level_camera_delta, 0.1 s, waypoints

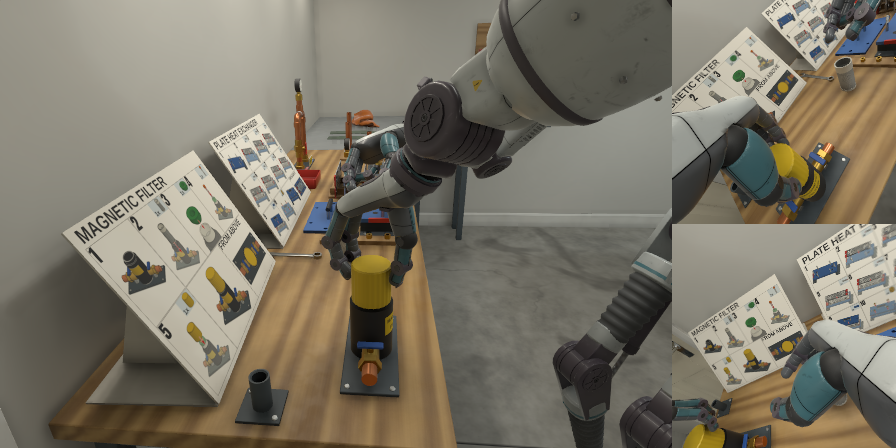R 50 255 810, -25 50 -83, -91 18 38, 20, tips 21 30 153, 23 85 155, 9 54 93. L 45 307 558, 0 100 0, 81 0 -58, 50, tips 24 -23 153, 30 -92 155, 6 -94 155. Base. Camera 457, -1 39 92, 100 3 0

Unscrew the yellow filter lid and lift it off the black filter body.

R499501498500500500499t500501500i499500500m499500500 L496500496499448500485t496484498i499511498m500507497 B500501500
